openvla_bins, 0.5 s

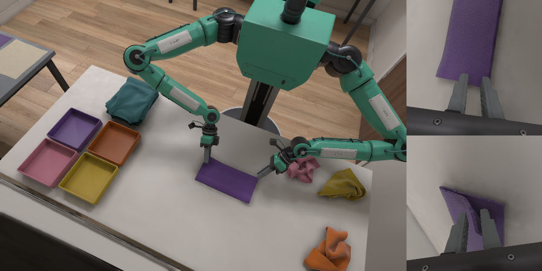R 18 108 1111, -7 95 30, 28 -27 92, 18. L 252 174 1070, -69 61 39, 28 -28 92, 18. Base. Camera 1049, 4 -50 -86

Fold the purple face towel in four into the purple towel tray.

132 104 127 128 128 128 42 144 112 122 128 128 128 42 128 128 128
